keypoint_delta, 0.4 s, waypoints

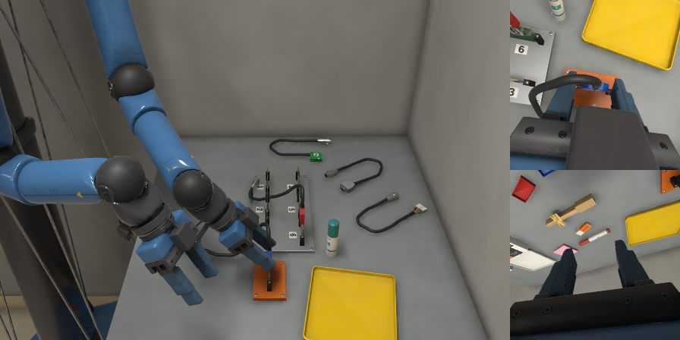R -107 667 612, 50 85 -18, 35 0 94, 54. L 9 787 805, 65 76 -1, -2 0 -100, 50. Base. Camera 873, -1 58 82, 100 2 0

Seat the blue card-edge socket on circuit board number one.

R500500500500501499500501500 L503504499499500500499501500 B500500500
